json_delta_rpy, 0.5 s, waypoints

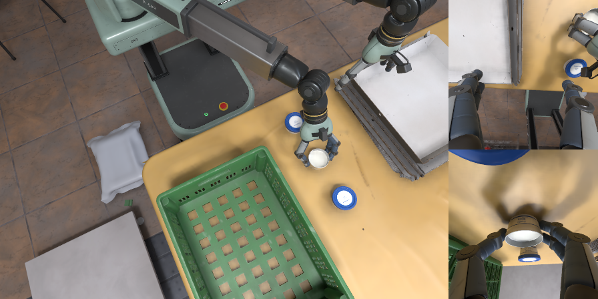R 746 129 25, 50 -4 -86, 8 100 0, 50, tips 0 -33 146, 12 32 147, -12 34 147. L 628 307 167, 0 0 -100, 0 -100 0, 126, tips 0 75 145, 12 -74 147, -12 -74 147. Camera 892 -188 857, -33 10 -94, 44 90 -6

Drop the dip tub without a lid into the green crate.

{"right": {"position": {"x": 8.0, "y": -19.4, "z": 141.9}, "rotation": {"roll": -0.1, "pitch": 0.0, "yaw": -0.5}, "grip": 0.28, "thumb": {"thumb_x": 0.0, "thumb_y": 6.0, "thumb_z": -1.0}, "index": {"index_x": 0.0, "index_y": -2.9, "index_z": 0.1}, "middle": {"middle_x": 0.0, "middle_y": -4.3, "middle_z": -0.1}}, "left": {"position": {"x": -0.1, "y": 0.0, "z": 0.1}}}
